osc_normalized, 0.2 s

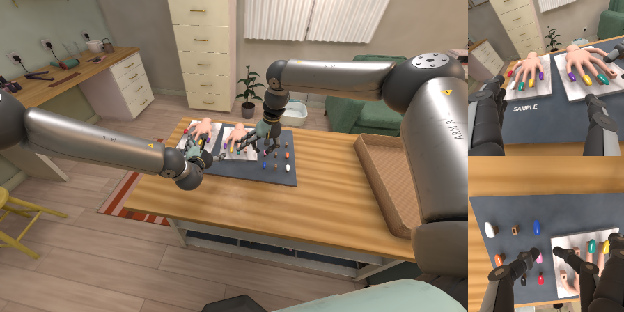R 630 -234 913, 3 6 -100, 32 94 7, 21, tips 0 -20 144, 23 97 133, 0 19 146, -23 100 131. L 666 -7 928, 88 -23 -41, -37 -87 -32, 126, tips 0 75 144, 23 -74 147, 0 -74 147, -23 -74 147. Camera 136 -17 1415, 69 -14 -71, -19 -98 0

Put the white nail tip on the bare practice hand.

[-0.159, -0.246, -0.008, 0.030, -0.011, -0.045, 0.65, 0.000, 0.000, 0.000, 0.000, 0.007, -0.004, 0.000, 0.000, 0.000, 0.000, 0.000, 0.000, -0.001, -0.001, 0.000, 0.000, 0.000, 0.000, -1.00, 0.000, 0.000, 0.000, 0.000, 0.000, 0.000, 0.000, 0.000, 0.000, 0.000, 0.000, 0.000]
